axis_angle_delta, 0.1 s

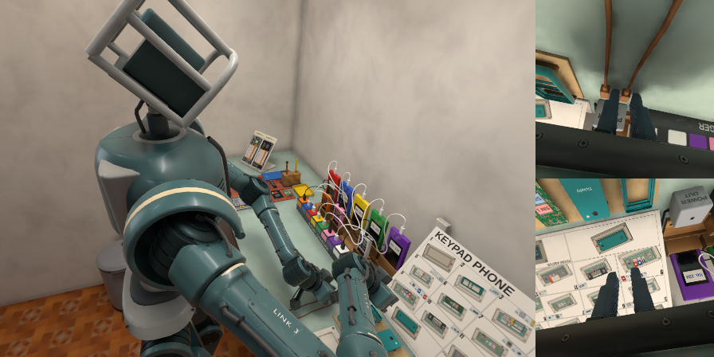R 519 -228 957, 70 2 -71, -4 100 -1, 18. L 466 -84 819, 70 4 -71, -6 100 0, 16. Base. Camera 53 -586 1584, 29 81 -51, 95 -32 3

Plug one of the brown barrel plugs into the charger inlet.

left position: 0.5 0.0 -0.6; rotation: 0.00 0.00 1.00 0.5
